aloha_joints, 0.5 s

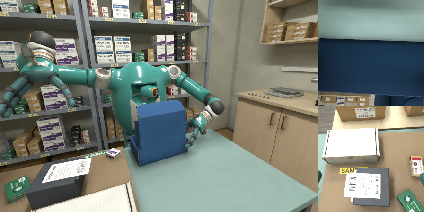R joints 73 93 -38 103 -98 70 -56, 557 -404 283, 70 1 -71, 0 -100 -1, 126, tips 0 -75 146, 12 74 146, -12 74 147. L joints 46 45 -31 96 -75 65 34, 468 55 38, -1 -87 -50, 100 -1 0, 126, tips 0 75 145, 12 -75 146, -12 -77 145. Torso joints 477. Base. Camera 1022 -247 392, -89 33 -30, 36 93 -3
[0.803, 0.791, -0.536, 1.674, -1.308, 1.129, 0.586, 1.00, 0.000, 0.075, 0.145, 0.012, -0.075, 0.146, -0.012, -0.077, 0.145, 1.268, 1.631, -0.664, 1.806, -1.712, 1.223, -0.981, 1.00, 0.000, -0.075, 0.146, 0.012, 0.074, 0.146, -0.012, 0.074, 0.147, 0.477, 0.000, 0.000, 0.000]

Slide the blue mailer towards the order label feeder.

[0.803, 0.790, -0.537, 1.674, -1.311, 1.126, 0.586, 0.95, 0.000, 0.061, 0.149, 0.012, -0.062, 0.151, -0.012, -0.066, 0.150, 1.268, 1.631, -0.664, 1.805, -1.712, 1.222, -0.982, 1.00, 0.000, -0.074, 0.145, 0.012, 0.074, 0.147, -0.012, 0.073, 0.147, 0.477, 0.001, -0.004, 0.000]
